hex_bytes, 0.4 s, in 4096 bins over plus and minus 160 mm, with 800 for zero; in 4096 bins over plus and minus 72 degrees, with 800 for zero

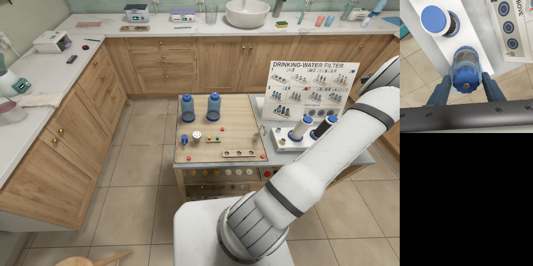R 676 511 490, 0 100 0, 36 0 93, 53. Base. Camera 703, 0 80 61, 100 0 0

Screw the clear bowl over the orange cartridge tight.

8008058007FB8074FF83A800800800
